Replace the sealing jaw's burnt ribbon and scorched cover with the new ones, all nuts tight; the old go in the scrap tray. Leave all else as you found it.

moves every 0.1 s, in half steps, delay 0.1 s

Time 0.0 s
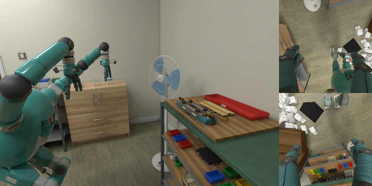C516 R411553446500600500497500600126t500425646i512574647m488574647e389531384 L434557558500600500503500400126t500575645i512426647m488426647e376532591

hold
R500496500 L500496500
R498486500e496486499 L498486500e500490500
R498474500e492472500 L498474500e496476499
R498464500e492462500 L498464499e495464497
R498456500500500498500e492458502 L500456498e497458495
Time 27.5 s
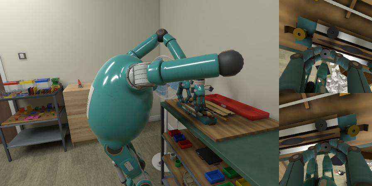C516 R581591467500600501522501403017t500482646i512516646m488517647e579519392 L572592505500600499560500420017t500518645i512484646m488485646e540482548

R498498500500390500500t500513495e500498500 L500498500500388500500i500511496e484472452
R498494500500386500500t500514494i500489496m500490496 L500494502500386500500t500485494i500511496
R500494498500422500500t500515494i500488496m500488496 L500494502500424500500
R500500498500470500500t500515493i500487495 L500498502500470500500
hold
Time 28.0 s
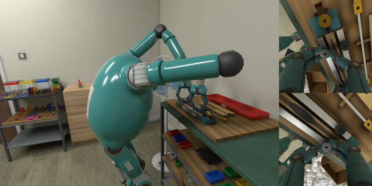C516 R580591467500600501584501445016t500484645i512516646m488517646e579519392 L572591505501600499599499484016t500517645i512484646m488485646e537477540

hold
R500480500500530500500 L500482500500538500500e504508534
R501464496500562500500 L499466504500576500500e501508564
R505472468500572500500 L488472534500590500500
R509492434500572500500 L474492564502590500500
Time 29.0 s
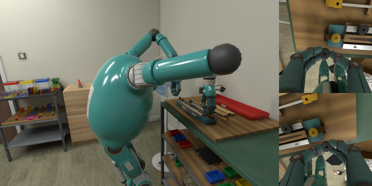C516 R584586439501600501500501400016t500484645i512516646m488517647e563513371 L562587530501600500519500402016t500517645i512484646m488485646e528480573

R510542430500570500500 L475540566500590500500e474550578
R507562459500572500500 L487562538502590500500
R503568487500568500500 L497570513502586500500
R502554500498550500500 L500554500502562501500
R500532500498530500500 L501530498500536500500
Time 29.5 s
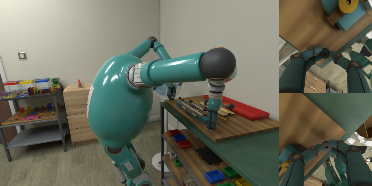C516 R586600427500600501439501421016t500484645i512516646m488517647e554516363 L557601542500600500441500419016t500517645i512484646m488485646e526493590

R498512500500514498500 L500512498500518500500
hold
hold
hold
Rt500507498i500493498m500493498 L500498502t500493497i500506498m500506498
Rt500499500i500499500m500499500 Lt500501500i500501500m500501500
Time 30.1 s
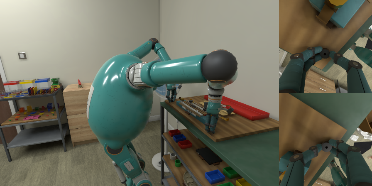C516 R586602427501600501432501427016t500484645i512516646m488517647e556517363 L557603542500600500432500427016t500517645i512484646m488485646e528495589

R500498500t500499500i500502500m500502500 L500498500t500502500i500498500m500498500
Rt500498500i500503500m500503500 Lt500502500i500497500m500497500
R502498500t500497500i500504500m500504500 L502498500t500503500i500496500m500496500
R500494500t500492500i500508500m500508500 L500494500500502500500t500508500i500491500m500490500
R500476500500506500500t500490500i500510500m500509500 L500476500500508500500t500508500i500490500m500489500
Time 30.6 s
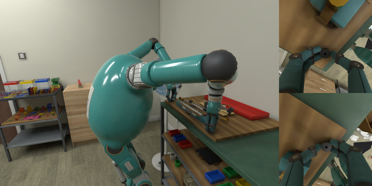C516 R586602427501600501432501427023t500480645i512520647m488520647e555517363 L558603542500600500432500427023t500521645i512481646m488482647e528495589

R500456502500516500500i500508500m500507500 L500456498500520500500i500492500m500492500
R499436506500532502500t500496500i500504500e494490499 L503436495500544500500i500496500e471470507
R502428518500546502500e499478506 L509430487500564500500e475472500
R511450553500552500500e533482533 L533450459500574500500t500501501e515488476
R520478590500554500500 L559478428500576500500e556508449
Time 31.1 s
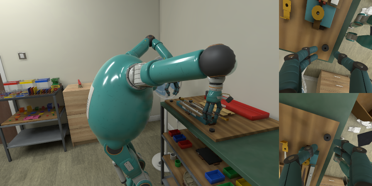C516 R587586433501600501412501453040t500471645i512528647m488528647e557513365 L561587537501600500407501464040t500529645i512472646m488472647e524489589

R524498605500554502500 L570498415500574502500e573518435
R525502609500554500500 L571502413500574500500
R522500608500554500500 L568500415500576498500
R519500602500554500500 L563500421500576500500e554532433
R516502581500554498500 L550502436500574500500e541530447
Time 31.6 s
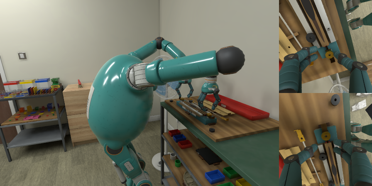C516 R593586459499600501400499497040t500471645i512528647m488528647e574515384 L578587517500600500404500528040t500529646i512472646m488472647e539495574

R511502555501550498500 L536502454498568499500e526526465
R505502528502532500500 L519502477498544499500
R502500508
hold
R500500500
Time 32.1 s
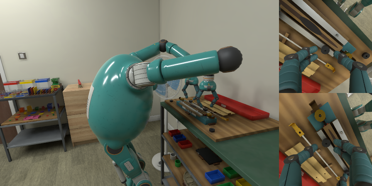C516 R594587470500600501404499527040t500471645i512528647m488528647e580516396 L585588508500600499423500563040t500529646i512472646m488472647e546501565

R500500500t500504500i500495500m500495500 L500502500t500495500i500504500m500504500
R498510500500498500500t500505500m500494500 L498510500500496500500t500494500i500505500m500505500
R498518500500494500500t500505500i500495500 L498518500502494500500m500505500
R500522500500492500500t500505500i500495500m500494500 L500522500502492500500t500494500i500505500m500505500
R500520500500492500500t500505500i500495500m500494500 L500520500500492500500t500494500i500505500m500505500
R500514500500492500500t500505500i500495500m500494500 L500514502500492500500t500494500m500505500
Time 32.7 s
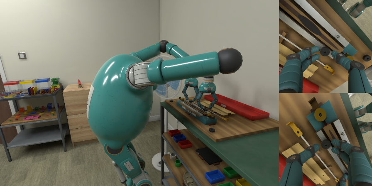C516 R594590470500600501403500523029t500477645i512523647m488522647e580518397 L585591508501600500420500560029t500523646i512477646m488477647e546502565

R500508500500492500500t500505500i500495500m500494500 L500508502500492500500t500494500i500505500m500505500
R500502500500492500500t500505500i500495500m500494500 L500504500500492500500t500500499i500504500m500505500
R500500500500492500500t500499500i500495500m500499500 L500502500500492500500i500499500m500505500
R500502500500492500500t500505498i500496498m500495498 L500502500500492500500t500493498i500503499m500504499
R500502500500486500500t500515494i500489496m500488495 L500502500500486500500t500482493i500510496m500511495
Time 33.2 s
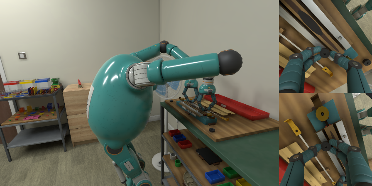C516 R594592470500600501401499514019t500481646i512517647m488517647e580519397 L585593509501600500415500553021t500520645i512481647m488483647e547503565

R502500501500448500500t500525489i500483493m500481492 L500500498500448500500t500473488i500518493m500517492
R500500502500408500500t500526487i500481492m500480491e500498502 L500500498498408500500t500473487i500520492m500520491e498480484
R500500502500390500500t500526487i500480492m500479491 L501500496498390500500m500519492
R498500500500388500500t500520491i500485494m500483494 L501500496500388500500
R498500500502386500500t500517492i500486494m500485494 L503500497500386500500e496474476
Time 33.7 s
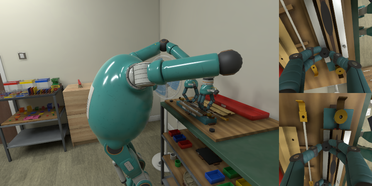C516 R594592470500600501415500448015t500484645i512516646m488515646e581520397 L584593508500600500401500487016t500516645i512482646m488484646e546498561

R498500500502386500500 L503500497500386500500
R498500500500386500500i500486495e500500500 L503500497500386500500
R498500500500386500500t500521490i500485494m500483493 L504500499500386500500
R498500500500388500500t500520491i500486494m500484494 L504500499500388500500e492470467
R500500500500394500500t500518492i500487495m500485494 L504500501500394500500
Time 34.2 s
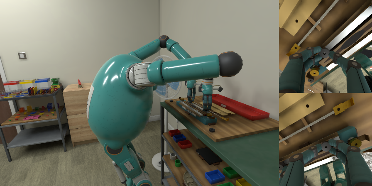C516 R594592470500600501506501400015t500483645i512515646m488515646e581521397 L585593508500600500465500406016t500516645i512482646m488484646e545491554

R500500500500434500500 L504500501502434500500
L502500501502476500500
R500500500500496500500
hold
hold
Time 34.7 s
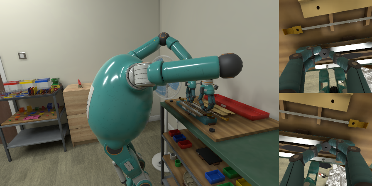C516 R594592470500600501544501410015t500483645i512515646m488515646e581522397 L585593508500600500505500400016t500516645i512482646m488484646e544489551

R488500478t500514494i500490496m500489496 L523500517t500481491i500515494m500514494
R477500464t500505498i500496499m500496499 L540500527t500493498i500505499m500505499
R467502483t500501500i500501500m500503501 L539498507t500500499i500497501m500499500
R478502520t500500499i500502500m500509502 L524500480t500498499i500490503m500499500
R524500546500500500500t500496501e517500545 L466504469i500494502
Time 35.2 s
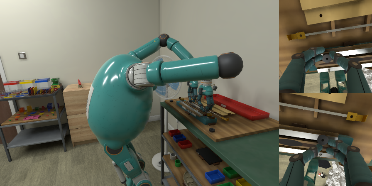C516 R589592467500600501544501410012t500485644i512516646m488512646e580521395 L590593508500600501505501400014t500515644i512486645m488482646e546492550

R562500544i500498499e518502547 L428502485
R558500510i500492498 L440500515
R533500475 L476502535m500506498
R481500455i500499500 L537498532t500501500i500505498m500501499
R441500461t500499500m500499500 L571500512t500502500i500501499m500499500
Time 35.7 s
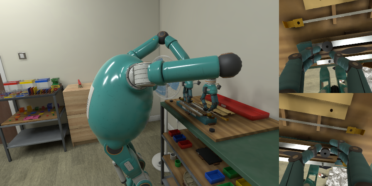C516 R599592470500600501544501410020t500481645i512518646m488519647e581522398 L580593510500600500505500400019t500518645i512481647m488482646e542487553

R437504489m500501500 L565500486t500496499
R472502527t500508498 L518504465500500500500t500491498i500499501
R522500546t500503499i500501500 L465500467t500496500e492478477
R559500541t500501500 L429500487t500499500m500503500e477458491
R558500509t500499500i500492498 L440502515m500509498
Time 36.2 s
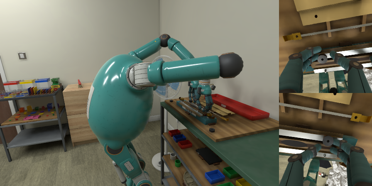C516 R591592471500600501544501410024t500481645i512526648m488519646e581521397 L588592506501600500504500400025t500519645i512481646m488473648e545490550

R533498475m500493499 L476502537t500501500i500507498
R481502455m500495499 L535500533m500502500
R441500461i500500501m500498500e478484454 L570500510m500500501
R437504489 L566500484i500500501
R472502527t500508498 L520502464t500491498i500500501
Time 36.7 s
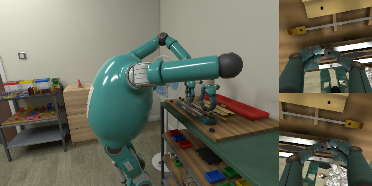C516 R591592466500600501544501410026t500476646i512519647m488519647e579520393 L589592511500600500504500400026t500525646i512482646m488481647e545492552

R520500547t500503500 L463500468t500497499
R559498541t500501500i500497499 L427500487t500499500m500503499
R556500509t500499501i500491498 L442502516m500509497
R533500473i500496498 L478502536i500507498e488486526
R483500455i500499499m500495498 L535498533i500505498m500501499e504512517
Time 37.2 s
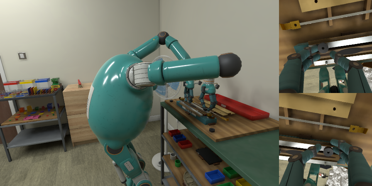C516 R598592472500600501544501410023t500480645i512519647m488521647e581522398 L580593509501600500504500400023t500519645i512479648m488481647e542487553

R441500461m500499500 L570498510t500501500i500501499e521536501
R436504489 L565500486t500495499m500499501e524534480
R471500526t500508497 L520500464t500491498
R520500547t500503499 L465500465t500496499
R558500542t500501500i500498500 L429502488t500499499
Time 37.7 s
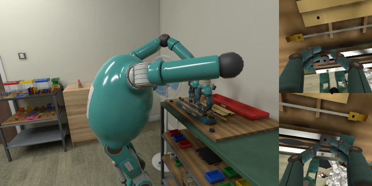C516 R589592469500600501544501410024t500479646i512521647m488519647e580521395 L590592507500600500504500400024t500521646i512481646m488478647e545491550

R558500509i500492499 L440502517t500501500m500510498
R533500473t500499500m500492498e493494479 L476502537i500507499
R481500455i500499500e481486455 L537500532m500502499
R439498461m500498499 L570500510i500502500
R436502489t500506499 L564498484t500495499m500499500
